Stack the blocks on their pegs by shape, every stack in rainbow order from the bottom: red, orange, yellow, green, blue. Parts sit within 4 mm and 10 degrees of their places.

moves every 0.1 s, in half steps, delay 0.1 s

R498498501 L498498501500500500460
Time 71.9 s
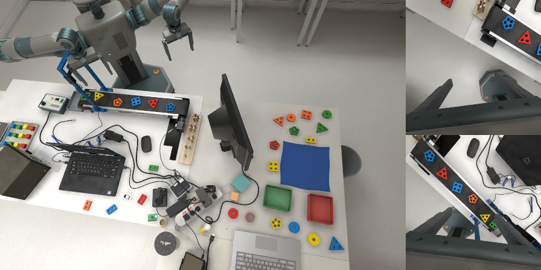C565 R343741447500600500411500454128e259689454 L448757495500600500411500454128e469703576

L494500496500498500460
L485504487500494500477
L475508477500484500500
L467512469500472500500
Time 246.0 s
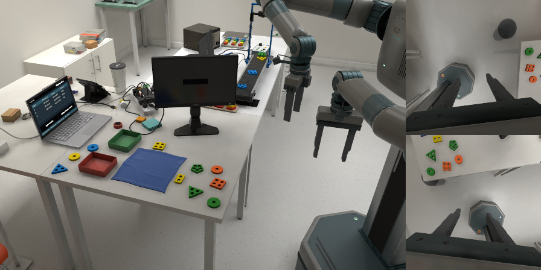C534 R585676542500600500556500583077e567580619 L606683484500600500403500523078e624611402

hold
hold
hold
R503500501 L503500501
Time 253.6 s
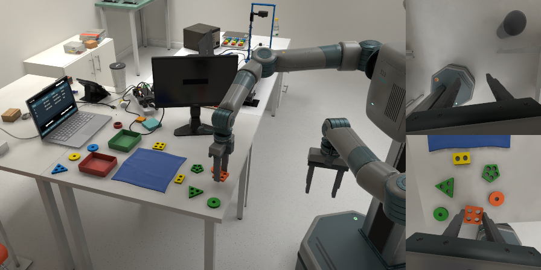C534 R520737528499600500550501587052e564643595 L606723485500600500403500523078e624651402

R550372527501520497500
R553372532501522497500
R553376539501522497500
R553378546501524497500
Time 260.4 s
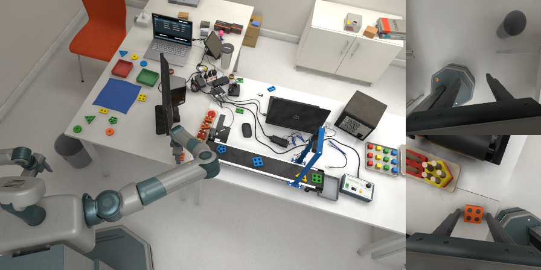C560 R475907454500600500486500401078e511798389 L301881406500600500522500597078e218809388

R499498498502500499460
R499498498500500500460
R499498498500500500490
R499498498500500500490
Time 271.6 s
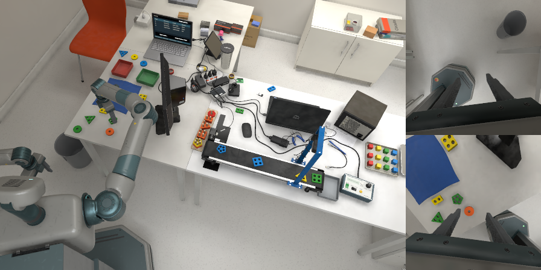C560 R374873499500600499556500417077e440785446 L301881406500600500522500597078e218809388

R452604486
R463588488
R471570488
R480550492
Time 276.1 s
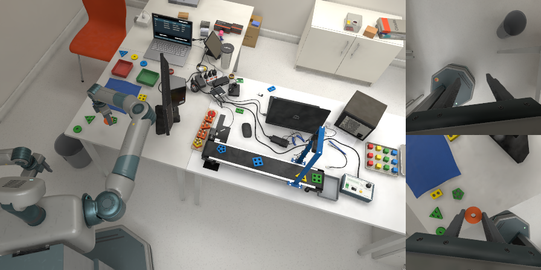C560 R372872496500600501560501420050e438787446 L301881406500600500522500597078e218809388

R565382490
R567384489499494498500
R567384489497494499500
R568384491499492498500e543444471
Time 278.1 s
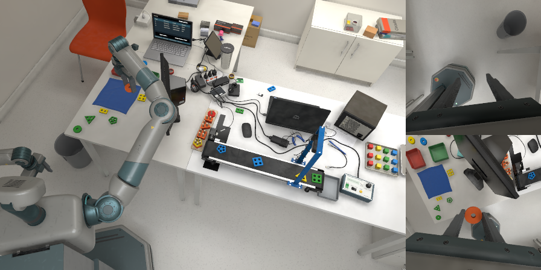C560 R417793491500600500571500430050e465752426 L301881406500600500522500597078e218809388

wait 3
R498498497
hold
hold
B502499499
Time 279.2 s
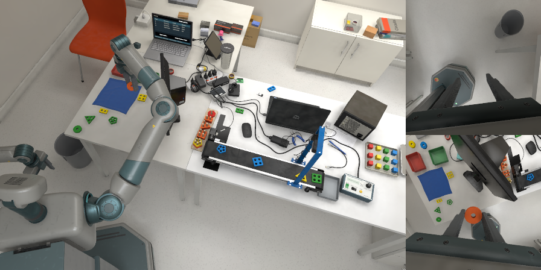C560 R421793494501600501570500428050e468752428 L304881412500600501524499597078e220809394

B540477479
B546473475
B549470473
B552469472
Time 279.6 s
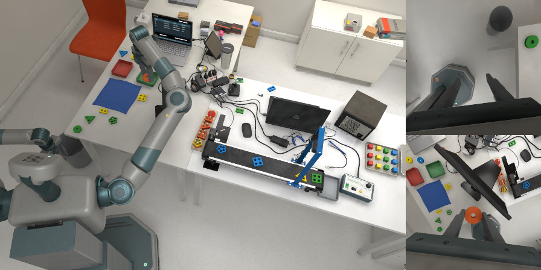C560 R440794510501600500565500424050e481752440 L317881436500600500530500595078e232809420

B553469472
B552469472
B550470473
R498496494 B548472474
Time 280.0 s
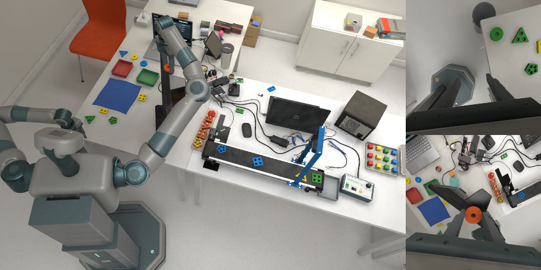C560 R466794528500600500558500419050e500752453 L337881464500600500538500592078e250809455

B543475477
B537478480
B529482484
B521487488
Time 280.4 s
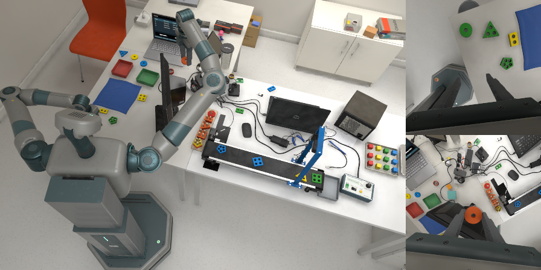C560 R487794540500600500553500415050e517752464 L354881484500600500544500590078e268809483

B513493493
hold
hold
hold
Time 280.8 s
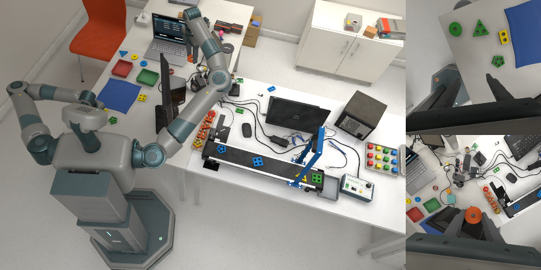C560 R492794542500600500551500414050e523752467 L359881489500600500546500589078e274809492

hold
hold
hold
hold
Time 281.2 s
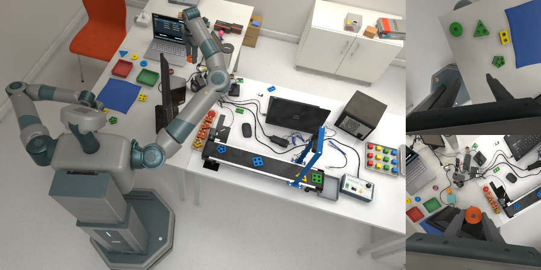C560 R492794542500600500551500414050e522752467 L358881489500600500546500589078e274809492

hold
hold
hold
hold
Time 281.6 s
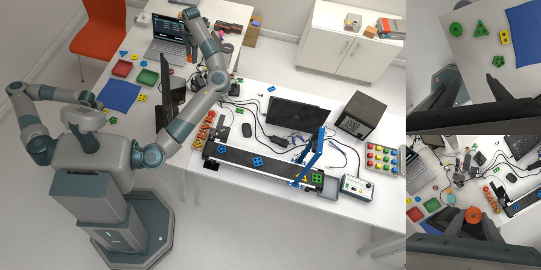C560 R492794542500600500551500414050e522752467 L358881489500600500546500589078e274809492

R505514497
R512534492
R523566487500498500500
R533590485500496500500
R539608483500494500500
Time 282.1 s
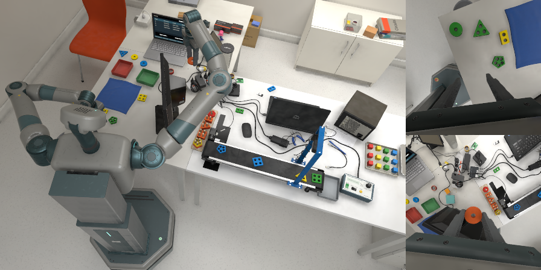C560 R493799541501600500551500414050e525755466 L358881489500600500546500589078e274809492

R543616481500494500500
R543620481500494500500e542558477
R543620481500492500500e538556477
R543620481500492500500e533554478
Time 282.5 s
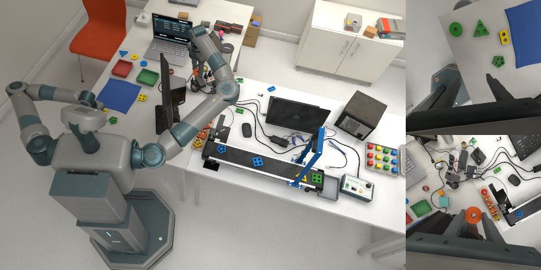C560 R501819539501600500554499416050e534766462 L358881489500600500546500589078e274809492

R543622481500492500500
R544622483500492500500
R544620483500492500500
R543620481500494500500
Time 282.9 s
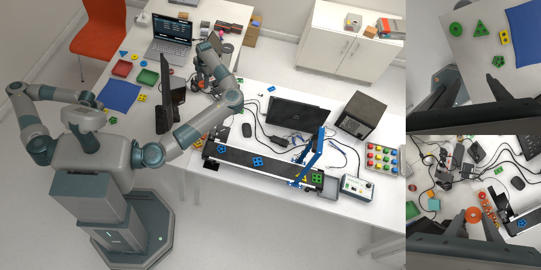C560 R509841536501600499559499419050e540776457 L358881489500600500546500589078e274809492

R543620481500494500500e517552486
R543622481500494500500e514548488
R541620482500494500500e511546491
R537616483502494499500e506546498
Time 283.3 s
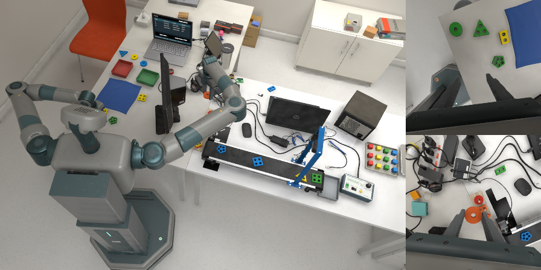C560 R517863534500600499562499421050e544785454 L358881489500600500546500589078e274809492

R532606486502494499500
R522590490
R514572493
R505552497
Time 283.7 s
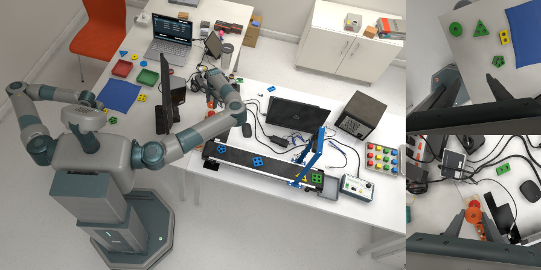C560 R523883531500600499564499423050e545792453 L358881489500600500546500589078e274809492

R501534497
R499516498
hold
hold
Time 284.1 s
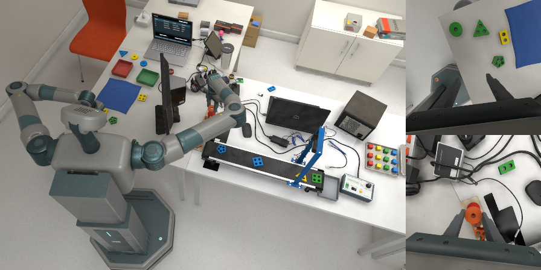C560 R524890531501600499564499424050e545796454 L358881489500600500546500589078e274809492

hold
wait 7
R496500498502500499500
R496502498
R498506497
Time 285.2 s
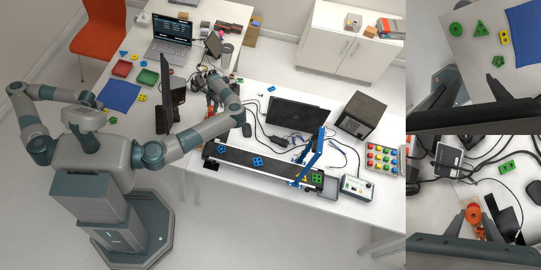C560 R524891531501600499564499424050e545796453 L358881489500600500546500589078e274809492

R499508498502500499500
R499510498
R499512498
R499512498
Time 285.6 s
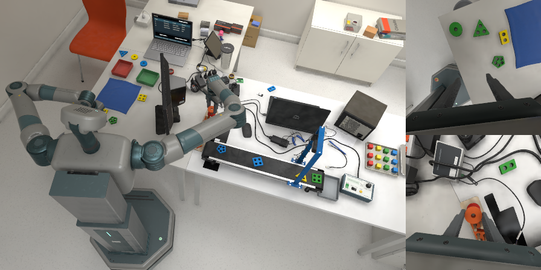C560 R524893531501600500564499424050e545797453 L358881489500600500546500589078e274809492

R499512498
R498512497
R498512497
R499510498
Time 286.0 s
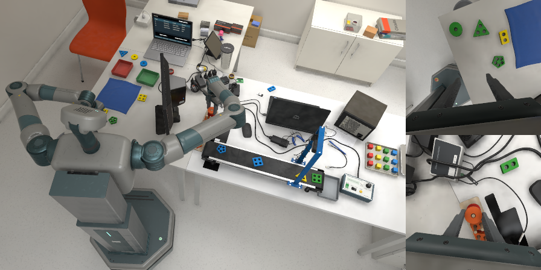C560 R524895531501600500564499424050e544798454 L358881489500600500546500589078e274809492

R499510498
R497510499
R497512499
R499512498
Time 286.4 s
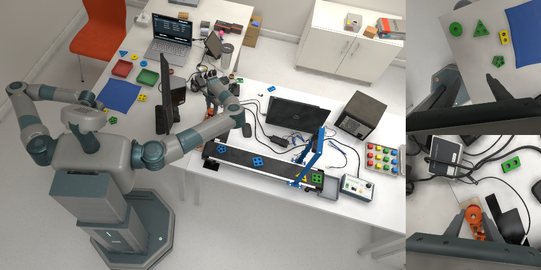C560 R524898531501600500564499424050e544799454 L358881489500600500546500589078e274809492

R499512498
R498510497
R499510498
R499510498
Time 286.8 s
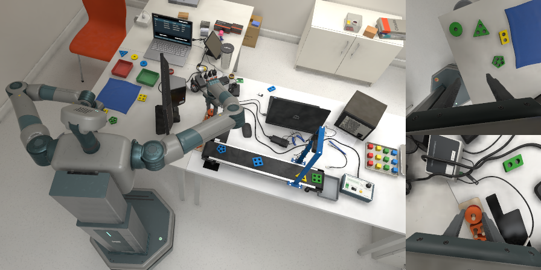C560 R524900531501600500564499424050e544800455 L358881489500600500546500589078e274809492

R499510498500500500510
R499506498500500500508
R499502498
hold
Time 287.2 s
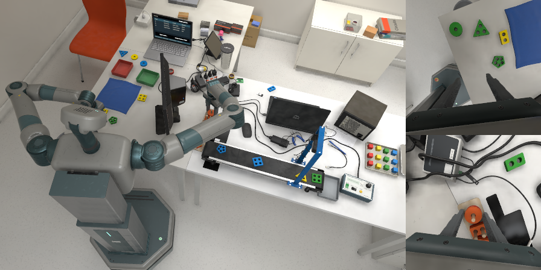C560 R524902531501600500564499424058e543801455 L358881489500600500546500589078e274809492

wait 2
R496480498 L482498498
R496458498 L460498498
R494426499e505466497 L427498498500498500500
R492404498 L401500499500494500500
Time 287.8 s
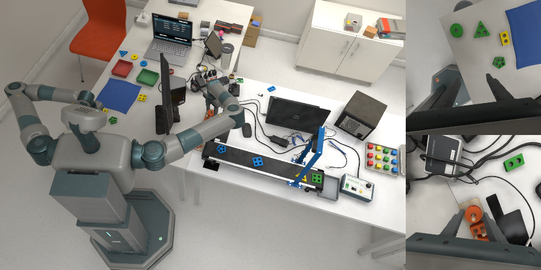C560 R524900531501600500564499424058e544800455 L356881489500600500546500589078e271809490

R482384502500498500500 L382500500500494500500
R473376503499496498520 L372500499500494500500
R465372509499492498500 L375500500500494500500e400480389
R459372511499492498500 L382500500500494500500e413480392
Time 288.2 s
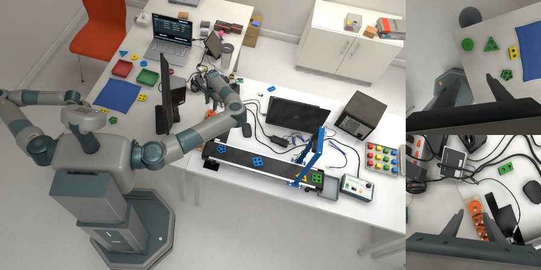C560 R521882531501600501565500424070e545792452 L337881489500600500543500590078e254807475

R453372512498490501500 L399498500e433480407
R448374513498490501500 L417500498500496500500
R445376515500490500500 L441498498
R442380517500488500500 L460500498
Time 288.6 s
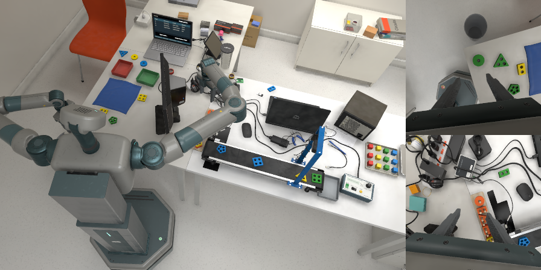C560 R514859534502600500569499428078e543783454 L319881489501600500541500591078e240804457

R437382518500488500500e463444539 L480498499
R434384520498488501500
R428386522498488501500
R425390524500488500500
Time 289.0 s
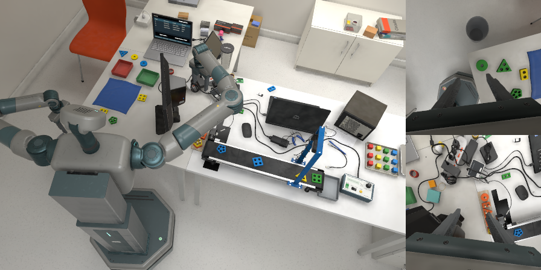C560 R503839537502600501574499433078e538774460 L314881489501600500540500592078e237803452

R420394524500488500500
R416396525500488500500
R411400526500486500500e428442551
R407406526500486500500
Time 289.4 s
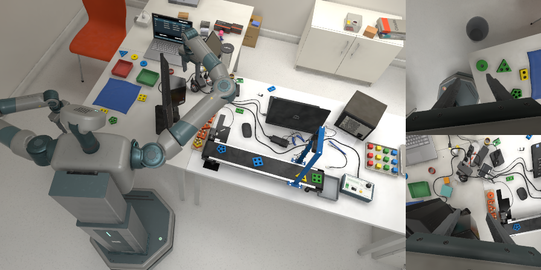C560 R489820542501600500579499439078e529765467 L313881489500600500540500592078e237803452

R400416526500486500500
R391426524500488500500
R385440522500488500500
R378454519500488500500
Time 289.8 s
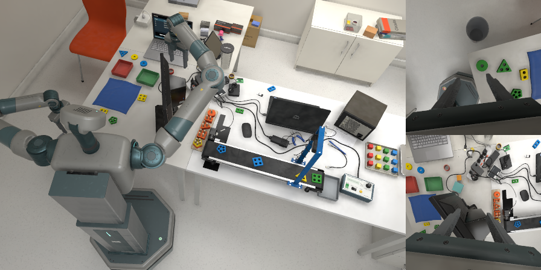C560 R472805546502600500584499446078e515756476 L313881489500600500540500592078e237803452

R371472516500488500500e407474548
R369492513500488500500e407482545
R370510510503488501500
R372526506501490502500
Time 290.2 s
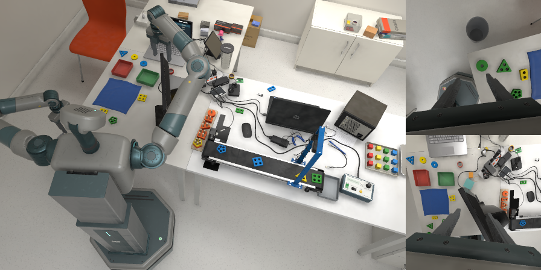C560 R449799550502600500588498452078e499751484 L313881489500600500540500592078e237803452

R377542503501490502500
R380554501501490502500
R385562497501490502500
R387568493501490502500
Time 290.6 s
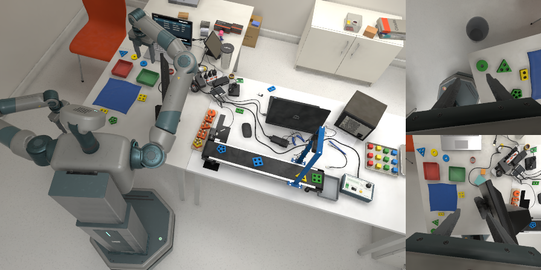C560 R427806551502600500590498457078e485752491 L313881489500600500540500592078e237803452

R390570494501492502500e424530534
R390572494501492502500e418532533
R390572494501492502500e415534531
R390574494501492502500
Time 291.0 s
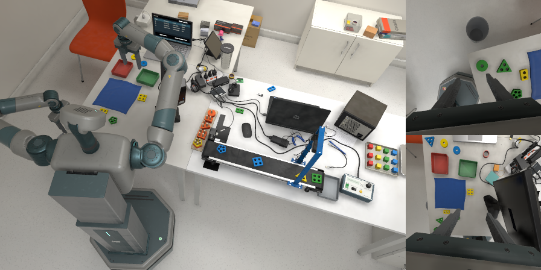C560 R407818550502600501593498462078e472757496 L313881489500600500540500592078e237803452

R390574494501492502500
R390574494501492502500
R390574494501494502500
R392576493501494502500
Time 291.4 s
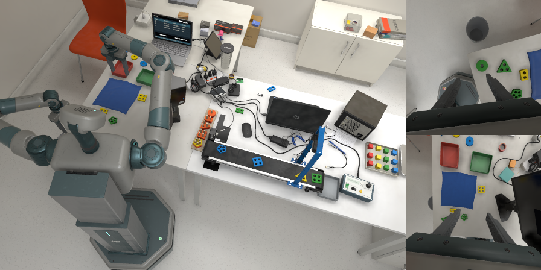C560 R387831549501600500594499467078e457764501 L313881489500600500540500592078e237803452

R395578493499494503500
R398582491501494502500
R407590487501494502500
R416596482501494502500
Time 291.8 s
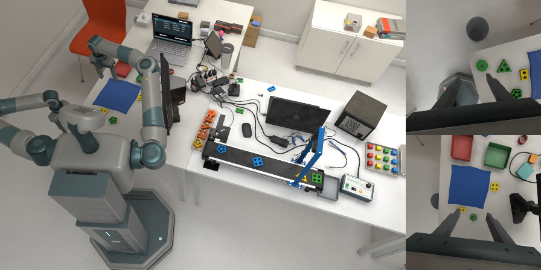C560 R368845548501600500595499470078e440774503 L313881489500600500540500592078e237803452

R431606476501494502500
R442614471501494502500
R456620467e459570496
R464620464501496502500e463568496
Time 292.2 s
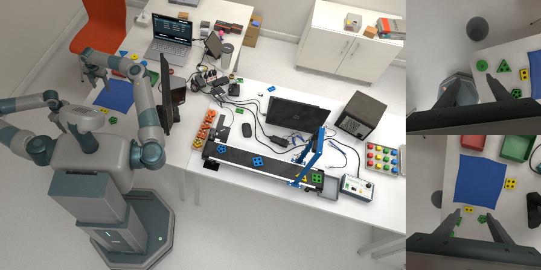C560 R355864545501600500596499474078e427786502 L313881489500600500540500592078e237803452

R476616463
R481608465
R489592469
R492574474
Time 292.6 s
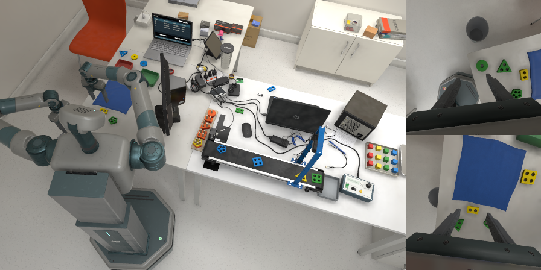C560 R349885539501600500597499475078e423797502 L313881489501600500540500592078e237803452

R495552482
R498534487
R500516493
hold
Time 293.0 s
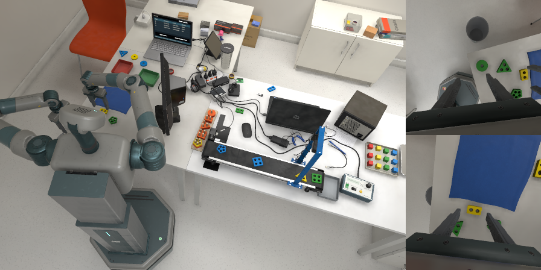C560 R348896536500600500597500476078e422804501 L313881489501600500540500592078e237803452

hold
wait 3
R506498498 L504498499
hold
hold
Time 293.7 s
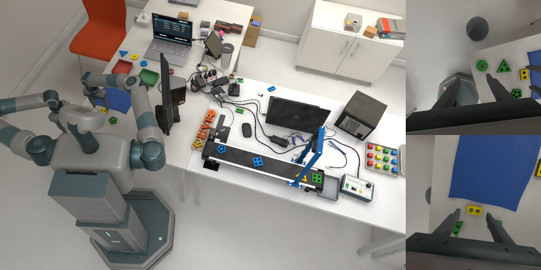C560 R348897535500600500597500475078e422804501 L313881489501600500540500592078e238803452

hold
hold
R504512499500504500500
R507526500500508500500
R507542500
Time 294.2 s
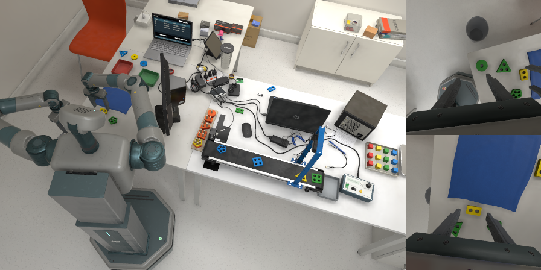C560 R348898536500600500597500475078e422804501 L314881489501600500540500592078e238803453

R507548500500504500500
R504540499
R502528499
R502514499
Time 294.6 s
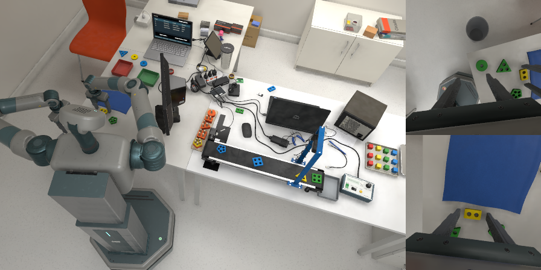C560 R349906536501600499596499472078e421810500 L314881489500600500540500592078e238803453

hold
hold
R502500496500500500460
R502498496500500500460
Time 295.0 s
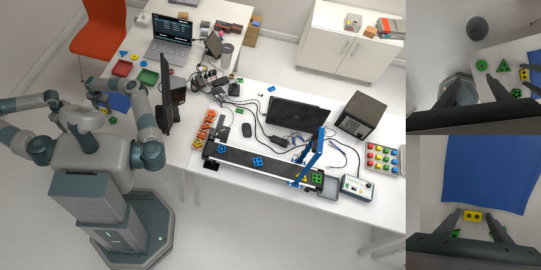C560 R349907536500600500596500472078e421811500 L314881489501600500540500592078e238803453

R503500498500500500460
R503500498500500500490
R502500499500500500490
R502500499500500500490
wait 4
R503480501
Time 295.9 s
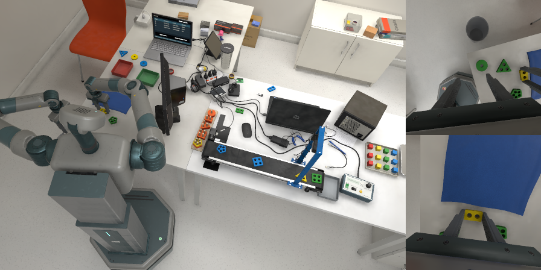C560 R349907536500600500596500472051e421811500 L314881489501600500540500592078e238803453

R503458505
R506424516
R507398524
R511380531
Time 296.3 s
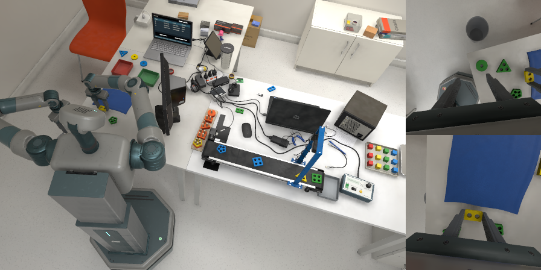C560 R350899538500600500596500472051e422807501 L314881489501600500540500592078e238803453

R513370534
R520368537499502498500
R523366535
R529368533
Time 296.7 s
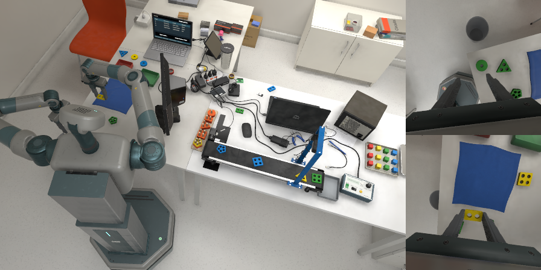C560 R352877544500600500596500471051e424795502 L314881489501600500540500592078e238803453

R536368532
R545370528
R553372525
R565378519
